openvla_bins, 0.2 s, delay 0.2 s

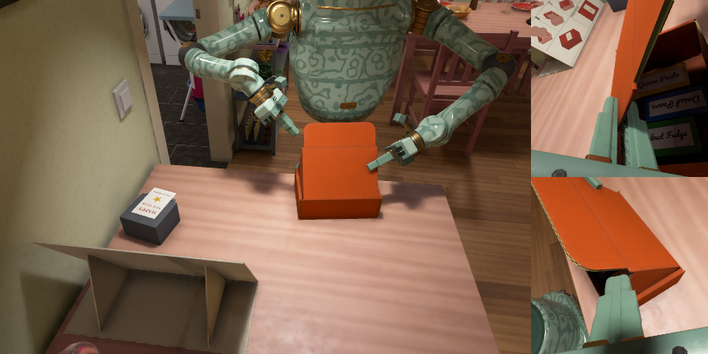R 81 -130 1103, 67 71 24, -34 57 -75, 0. L 304 -31 1115, -87 48 2, 3 2 100, 6. Base. Camera 826, -1 -78 -63

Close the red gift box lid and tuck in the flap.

162 127 122 128 128 128 0 128 128 128 128 128 128 3 128 128 128
